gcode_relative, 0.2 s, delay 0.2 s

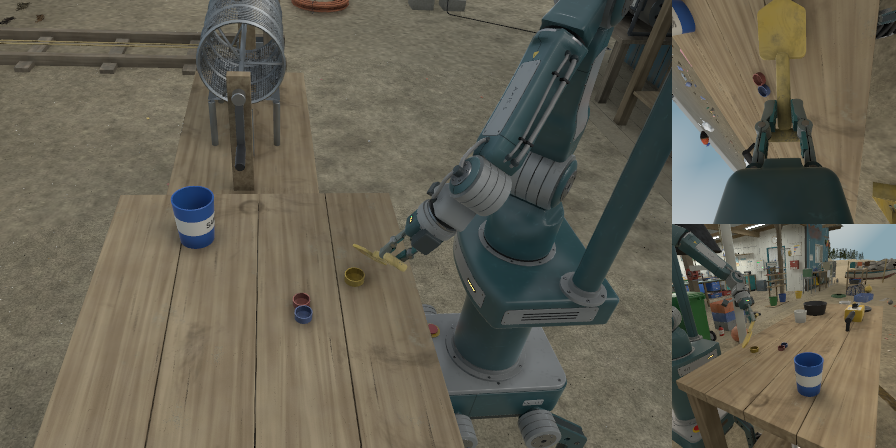R 354 198 119, 50 -19 -84, -82 22 -53, 15. Base. Camera 554 857 729, -12 -77 -63, -99 10 6

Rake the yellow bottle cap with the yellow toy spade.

G91 G1 X15.2 Y15.1 Z-4.4 A0.0 B0.0 C0.0 S0.0
